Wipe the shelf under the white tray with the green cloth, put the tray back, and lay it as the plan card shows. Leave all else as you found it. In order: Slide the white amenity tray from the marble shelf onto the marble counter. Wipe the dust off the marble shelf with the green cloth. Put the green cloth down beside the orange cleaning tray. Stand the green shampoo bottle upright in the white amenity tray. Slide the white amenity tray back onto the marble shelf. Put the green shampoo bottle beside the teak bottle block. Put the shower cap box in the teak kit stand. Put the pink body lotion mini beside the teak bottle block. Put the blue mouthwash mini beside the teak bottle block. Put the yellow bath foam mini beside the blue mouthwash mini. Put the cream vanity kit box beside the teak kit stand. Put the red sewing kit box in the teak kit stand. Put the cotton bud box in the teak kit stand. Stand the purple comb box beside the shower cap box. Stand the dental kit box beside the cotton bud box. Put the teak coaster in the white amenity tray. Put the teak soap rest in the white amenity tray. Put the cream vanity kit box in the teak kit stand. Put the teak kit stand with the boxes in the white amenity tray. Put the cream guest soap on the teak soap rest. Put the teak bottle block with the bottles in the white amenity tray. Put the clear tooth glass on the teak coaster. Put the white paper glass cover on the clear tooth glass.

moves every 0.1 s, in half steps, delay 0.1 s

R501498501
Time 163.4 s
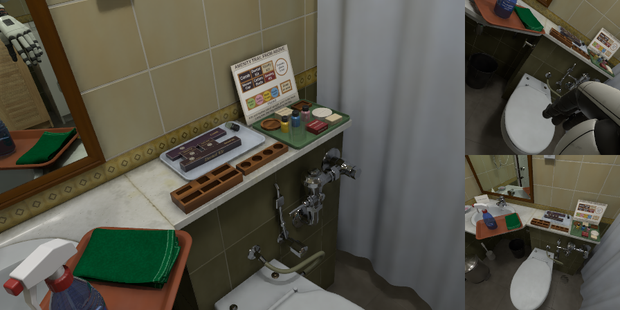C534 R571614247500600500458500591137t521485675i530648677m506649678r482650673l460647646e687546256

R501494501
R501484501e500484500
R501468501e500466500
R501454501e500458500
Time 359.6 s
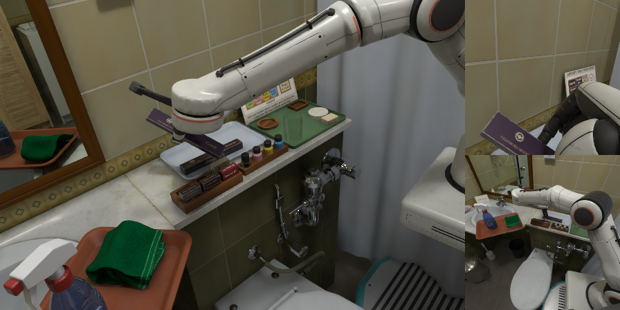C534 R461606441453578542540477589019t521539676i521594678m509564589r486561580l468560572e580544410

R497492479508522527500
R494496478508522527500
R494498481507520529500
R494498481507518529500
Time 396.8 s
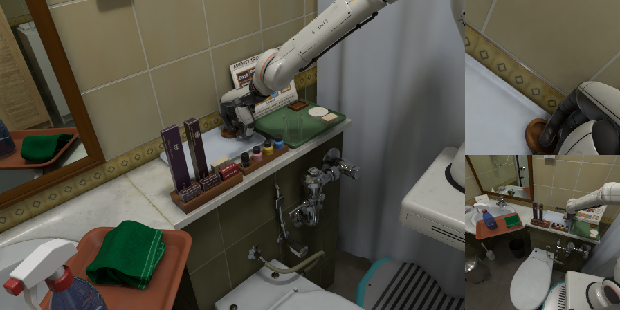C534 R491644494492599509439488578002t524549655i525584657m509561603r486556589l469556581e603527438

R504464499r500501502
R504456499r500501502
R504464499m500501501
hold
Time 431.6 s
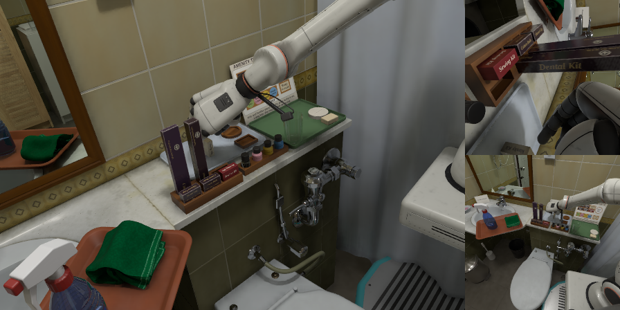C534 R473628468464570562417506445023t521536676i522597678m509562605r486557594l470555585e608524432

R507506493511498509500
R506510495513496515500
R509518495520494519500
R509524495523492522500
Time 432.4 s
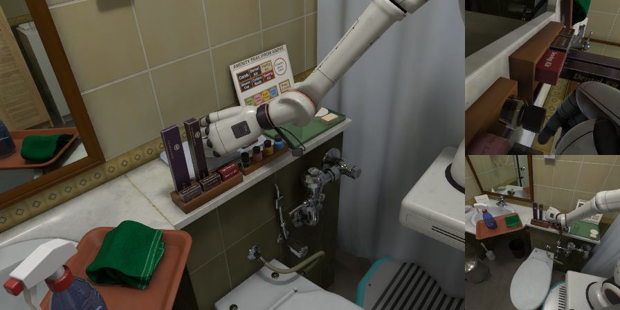C534 R473635468446545572420500440023t521536676i522597678m509562605r486557594l470555585e603527432

hold
hold
hold
Ri500498499
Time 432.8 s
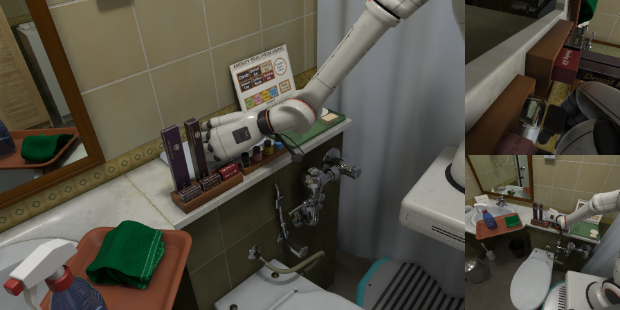C534 R473636468446544572420500440022t521536676i522596678m509562605r486557594l470555585e601527432

Rt500504500i500494499
Ri500495500
Rt500504500
Rt500503500i500496500
Rt500503500i500495500
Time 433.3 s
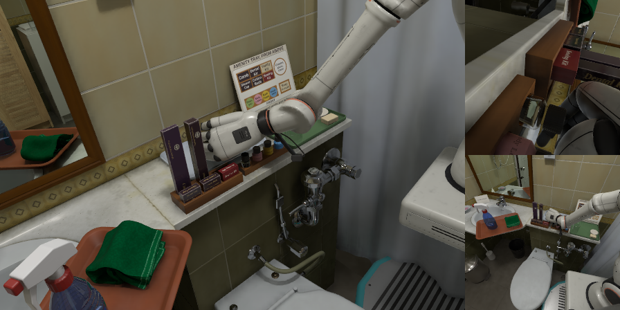C534 R473636468446544572420500440015t522541676i522591678m509562605r486557594l470555585e601527432

Rt500503500i500495500
Rt500504500i500495500
Ri500495500
Rt499504500i500495500
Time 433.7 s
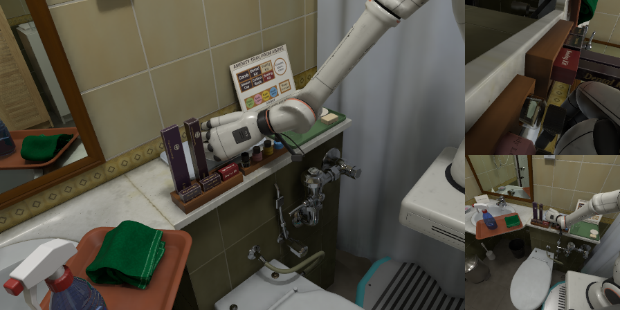C534 R473636468446544572420500440007t522545676i522585678m509562606r486557594l470555585e601527432

Rt500504500i501495500
Rt500499500i500499500
Rt501503499i501496498m500500499r500500499l500500499
Rt501507498i501492497m500499495r500500496l500500496
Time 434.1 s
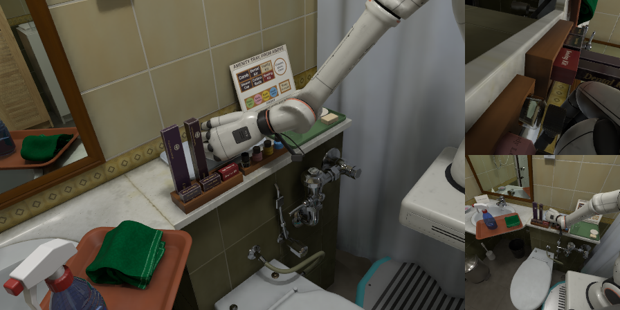C534 R473636468446544572420500440005t522546676i523582678m509562605r486557593l470555584e601527432

Rt500508498l501501496
Rt500508498m500500495r500500496l501501496
Rm500500495r500500496l501501496
Rr500500496
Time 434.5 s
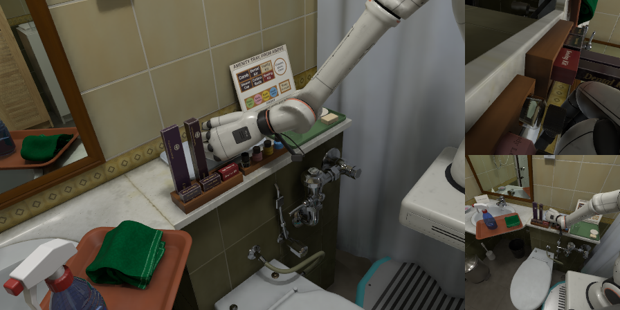C534 R473636468446544572420500440004t521546676i523581678m509562599r486557588l470557579e601527432

Rm500500496r500501496l500501497
Rm500500496r500501496l500501497
R501484501
R501464501t501507498m500500496r499501496l500501497
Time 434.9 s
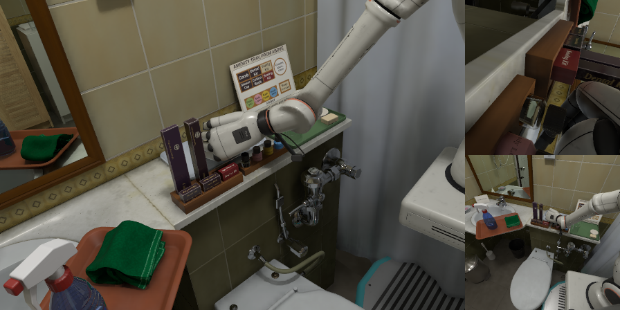C534 R473636468446544572420500440004t521547676i523581678m509562594r486558583l470558575e602527432

R505456503496506504500
R512462508487514506500m500501496r499502498l500501498
R515468508481522506500
R514472504477526507500
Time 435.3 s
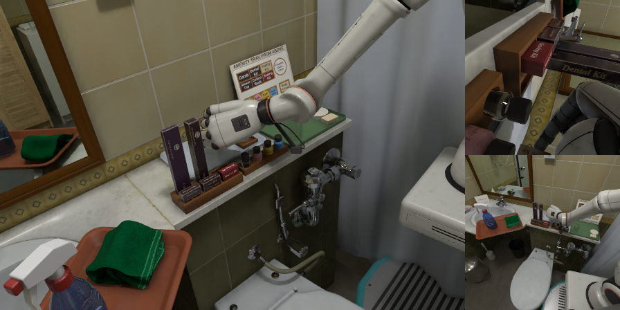C534 R475628470451548573415493448004t522547676i523581678m509563590r486559580l469559573e608524431

R510476496475526509500m500501499r500502499
R510478493474526507500
R512480492471526507500
R510482491471524507500
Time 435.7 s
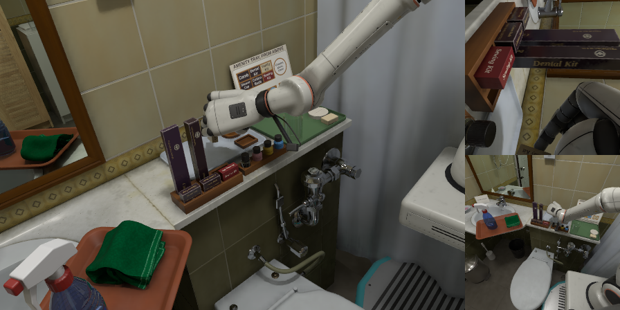C534 R477624468464563569407478471004t522547676i523581678m509564589r486561580l469559572e612523429

R508482490471524507500
R508484490473522506500
R508484490473522506500
R509486489471522507500
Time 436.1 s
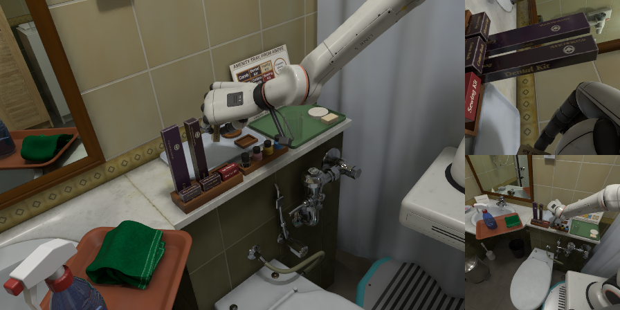C534 R479621465471576559405469493004t522548676i523581678m509564589r486561580l469559572e615522428

R508486488470522508500
R508488490470522508500
R508488490470520505500
R509490489470520505500
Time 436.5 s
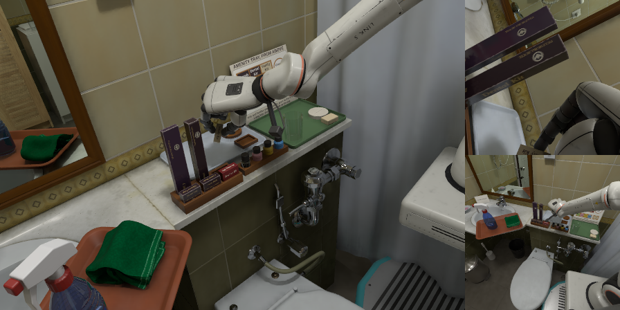C534 R481620462475586544408465516004t522548676i523581678m509564589r486561580l469559572e617521427

R508490488470520505500
R508492488468518507500
R506492489468518507500
R506494489470518505500
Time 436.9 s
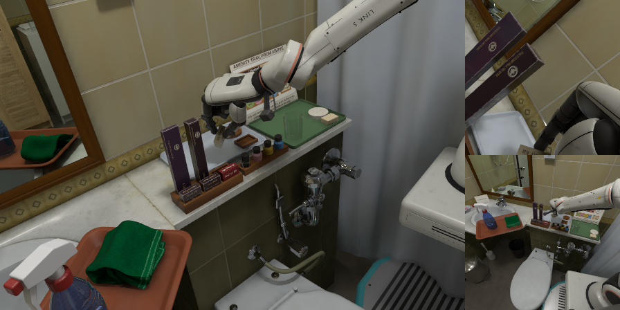C534 R482619458476594525413468537003t522548676i523580677m509564589r486561580l469559572e620521427

R506494486467518505500
R508494488467518505500
R506496489469518504500
R506498486469518504500
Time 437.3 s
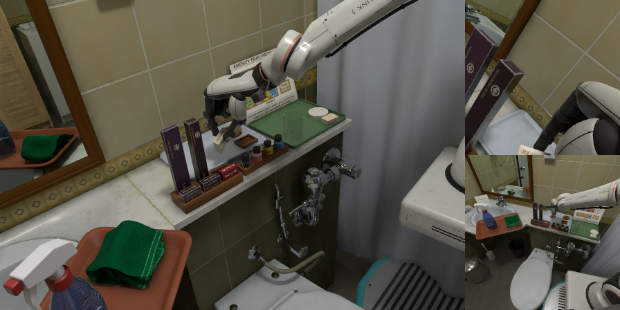C534 R483618454475597505421476556003t522548676i523580677m509564589r486561580l469559572e621520427

R505500485467518505500
R505500485467518505500
R507502483467518505500
R504506480467516505500
